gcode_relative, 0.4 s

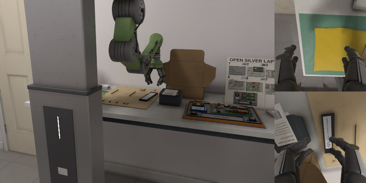R 474 -213 906, -1 -1 -100, 20 98 -1, 48, tips 18 -32 146, 18 32 146, -18 32 147, -18 -32 146. L 406 386 935, 0 0 -100, 5 -100 0, 126, tips 18 74 147, 18 -74 147, -18 -74 147, -18 74 147. Base. Camera -844 -563 1220, 91 32 -26, 33 -94 1

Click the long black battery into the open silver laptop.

T1 G91 G1 X5.9 Y30.5 Z-37.1 A-0.1 B-0.1 C3.0 S49.0
T2 G91 G1 X0.1 Y0.4 Z-0.2
